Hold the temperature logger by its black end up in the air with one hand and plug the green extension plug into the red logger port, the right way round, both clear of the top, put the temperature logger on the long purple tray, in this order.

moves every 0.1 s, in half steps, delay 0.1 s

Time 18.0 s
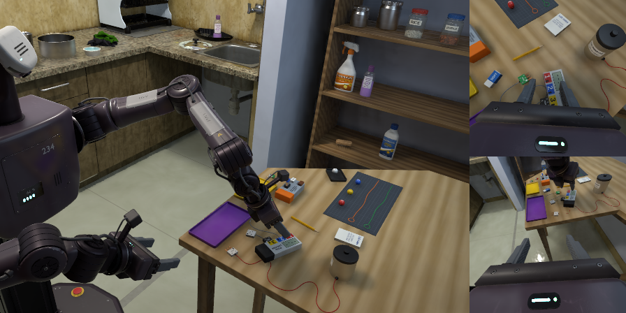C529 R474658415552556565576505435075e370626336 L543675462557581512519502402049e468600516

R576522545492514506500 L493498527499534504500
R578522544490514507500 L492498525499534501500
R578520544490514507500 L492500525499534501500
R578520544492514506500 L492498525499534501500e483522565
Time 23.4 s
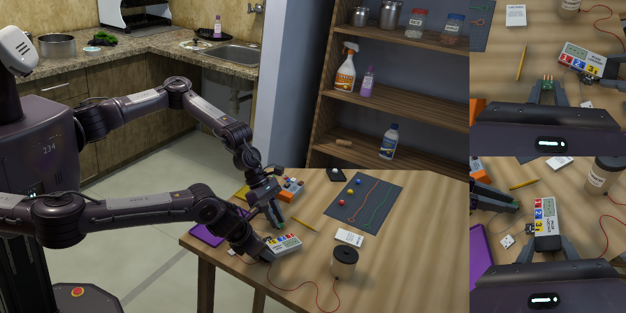C529 R532682447557575535552500415051e421624398 L543683477550578462439500421023e455615555

R487434484499488499500 L484444482
R480446469501478499500 L469446463e504480490
R477468460501470499500 L456456448500500500500e507476484
R479482459500470500500 L455468446
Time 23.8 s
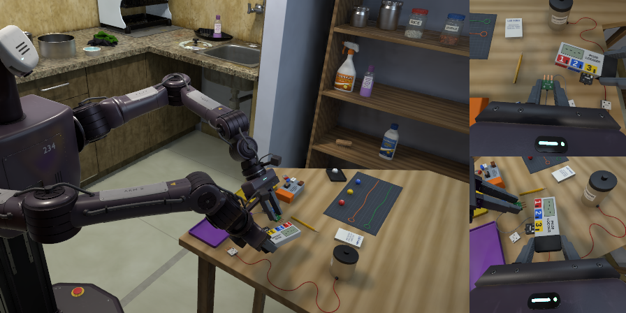C529 R530672441551574543565499424051e420618393 L537673470550578461439500421023e455611554

R482488465500474500500 L460478455
R484490473500480500500 L469484466
R484492479500486500500 L474486472
R487494484500490500500 L480488480
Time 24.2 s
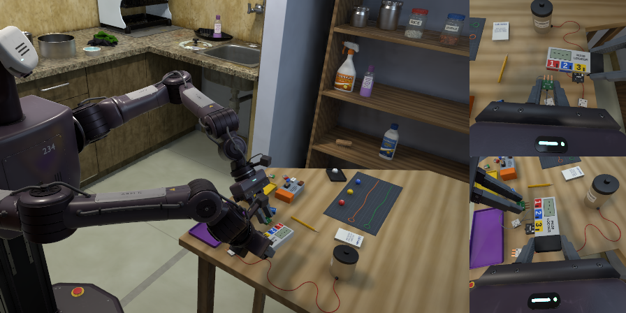C529 R527670435543575551576500436051e419616392 L531669461550578462439500421023e457609552

R490494487501492499500 L486492486
R492494494 L491494492
R493498496500498500500 L494496494
R493498499
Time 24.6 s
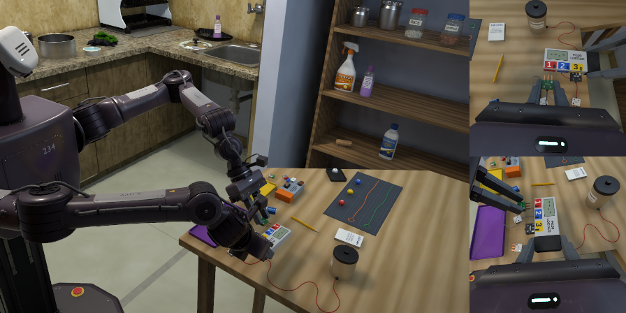C529 R526669433541574553579500439051e419616392 L529668459550578462439500421023e457609551

L496498499
hold
hold
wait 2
L500498497
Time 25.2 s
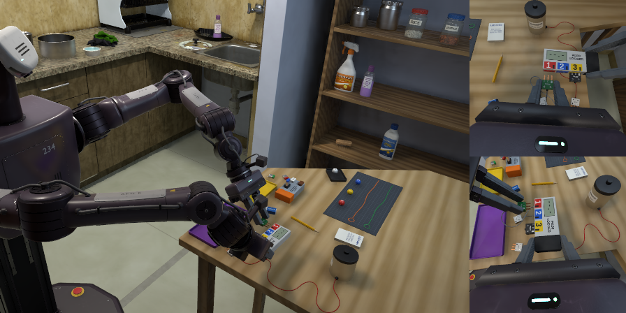C529 R526669433541575553579500439051e419616392 L529668459550578462439500421023e457609551

L501498496
L500498494499498499500
L500498494
hold
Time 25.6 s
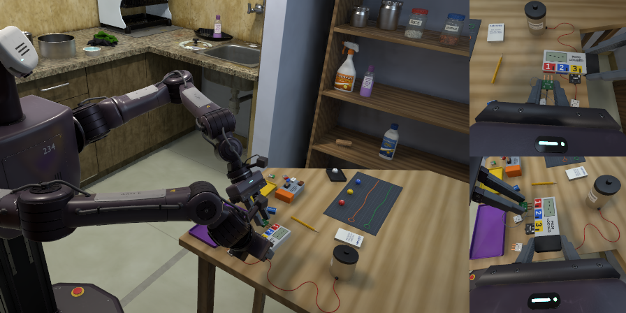C529 R526669433541575553579500439051e419616392 L529668458550577462439500420023e458609550

L500498497
hold
hold
hold
L499498496
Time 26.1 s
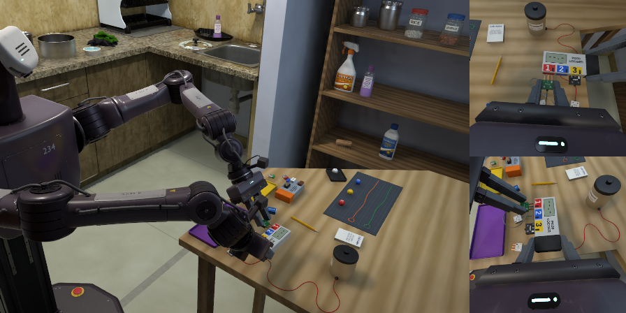C529 R526669433541575553579500439051e419616392 L530668458550577461439500420023e458608550

L501498493
R493498499501498499500 L506496492
R493498499501496499500 L508496489499502499500
R493498501500494500500 L510496487497500497500
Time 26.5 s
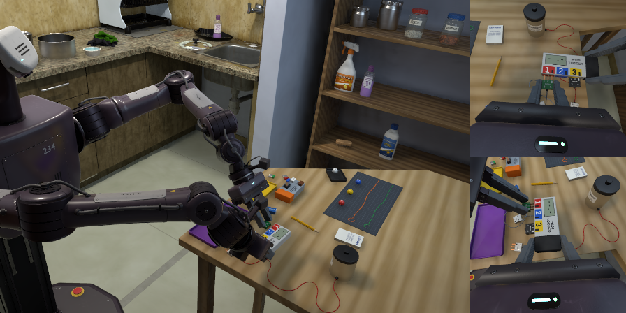C529 R527669433541574553579499439051e419616392 L531668457550577461439500421023e459608548

R490498504501490501500 L511494489499500496500
R487498507501488501500e503500520 L511492489497500494500
R486498509501488501500 L510492487
R482498510501486501500 L508492489
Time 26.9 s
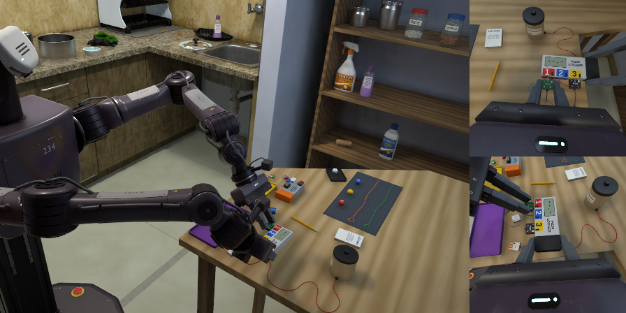C529 R528669431540575553580499440051e420615395 L533668455551576461439500421023e460608546

R480500514 L507494490
R480500517503486500500e501504507 L507494493496500496500
Re501504507
R477502517503486503500e503506514 L506494492
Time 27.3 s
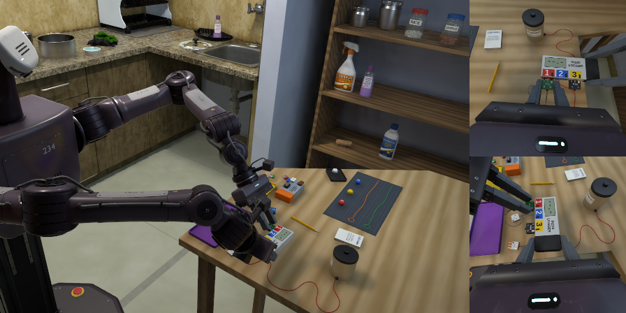C529 R528669431540575553581498441051e420615394 L533668454551576460439499421023e460608546

Re504508516 L507494490
L508494491
L508492491
hold
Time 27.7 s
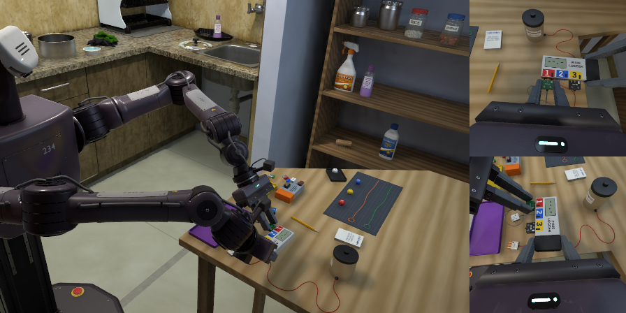C529 R528669431540575553581498441052e420615395 L534668454551576460439499421023e460608546

R479502516503486503500
R480502514 L503494492
hold
hold
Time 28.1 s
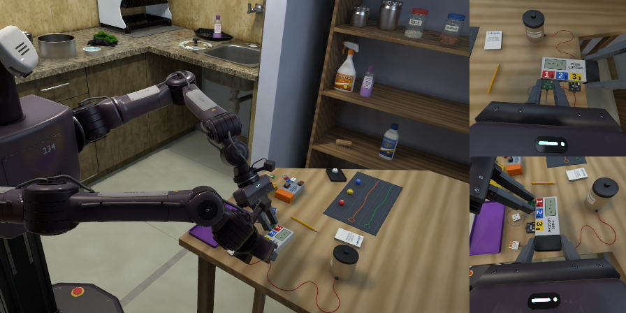C529 R528669431539575554582499442052e420615395 L534668454551576460439499421023e460608545

R482500513503492500500 L501494496
R486500509503496500500 L500496497499500499500
R490498501501500501500 L497496497
R494498497500504500500 L497498497500500500500
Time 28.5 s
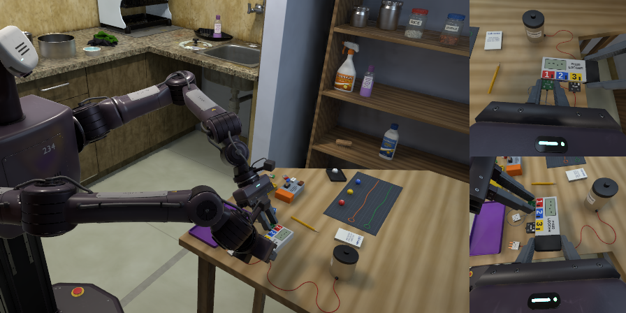C529 R528669431540575554581499442052e419615394 L534668454551576460439500421023e460608546

R496498499 L494498500
R496498499501504499500 L493498501
hold
hold
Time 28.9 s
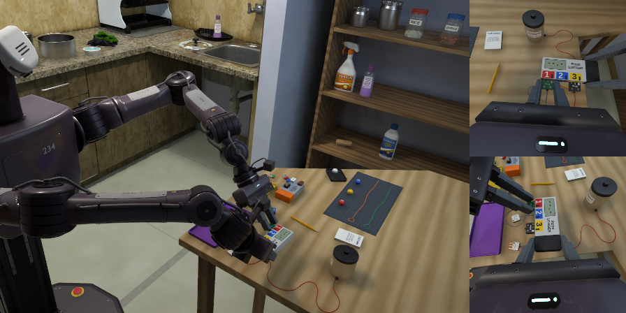C529 R528669431541574553580499440051e419615393 L534668454551576460439500421023e460608546

hold
L496498501500500500513
hold
hold
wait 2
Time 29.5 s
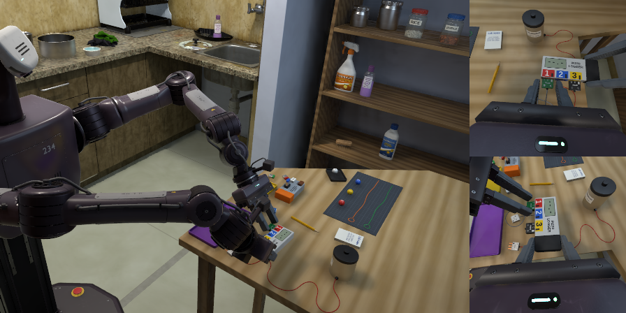C529 R528669431541574553580498439051e419615393 L534668454551576460439500421036e460608546

hold
L494492503
L489484506
L482470516
L477454531
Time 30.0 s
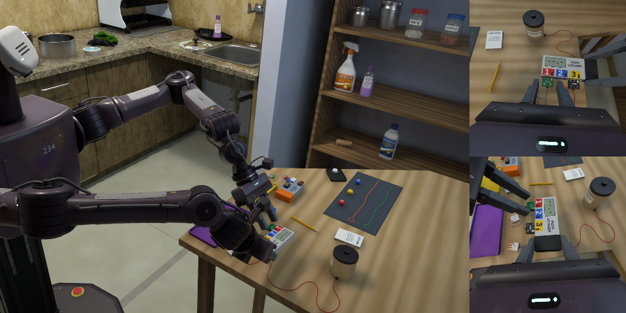C529 R528669431541574553580499439051e419615393 L532666455551576460439500421036e459608548

R489498503 L490450550
R482498510 L519456569e477500528
R470498524 L540466579e480504525
R456498538501498501500 L545472579e486502517
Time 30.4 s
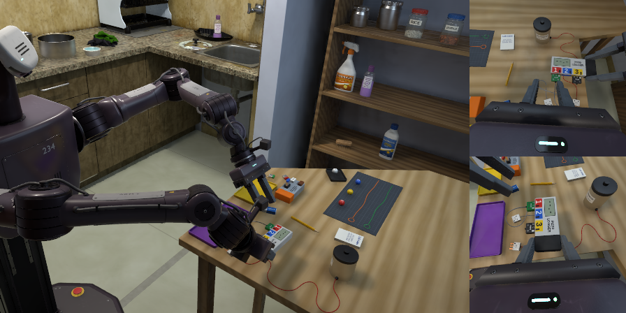C529 R526669433542574552579498439051e418614388 L534656468551576460439500421036e453608556

R442498550501496501500 L541478569e492504511
R432496560 L533480555e496500504
R428496567503496500500 L520486537
R427498568 L510490521
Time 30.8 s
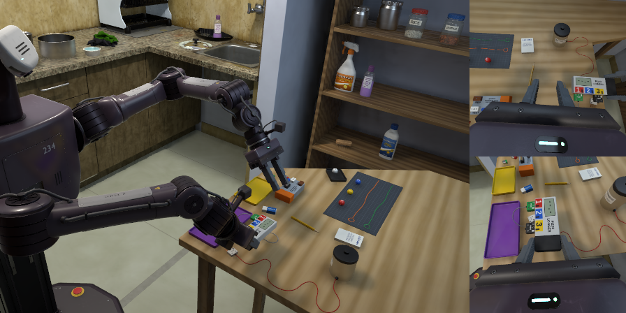C529 R514669445540574553580499441051e414614377 L543652482551576460439499421036e451609558

R431502564 L504494510
R435510560501498501500
R446516551503496500500
R459520538
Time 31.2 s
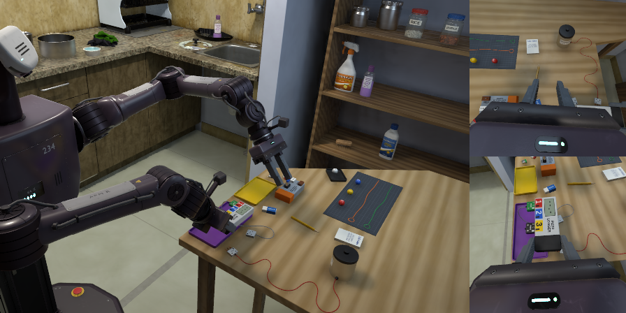C529 R500671459539574555581500442051e413616373 L544651484551576460439499421036e451609558

R469518526
R479512516
R486508511
R490504507
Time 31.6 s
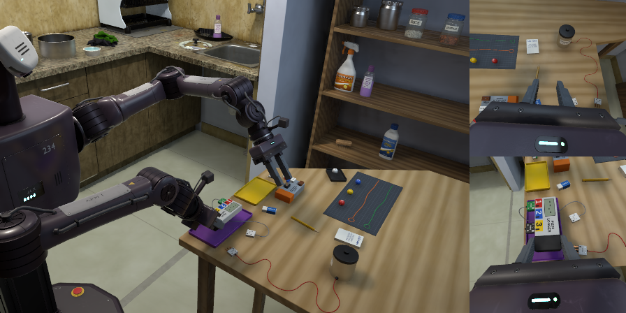C529 R494675464539574556582500443051e413618373 L544651484551576460439500421036e451609558

hold
R497498500500500500500
hold
hold
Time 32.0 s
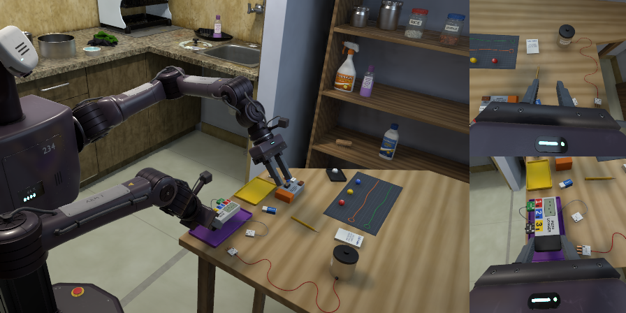C529 R493675465539574555582500443051e413618373 L544651484551576460439500421036e451609558

hold
R497510500
R497522500
R499528501501498499500
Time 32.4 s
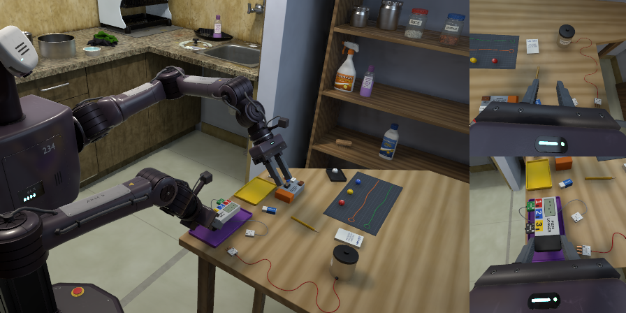C529 R493677465538574555582500443051e413620373 L544651484551576460439500421036e451609558

R500528500
R499522501
R497514500
R499508499
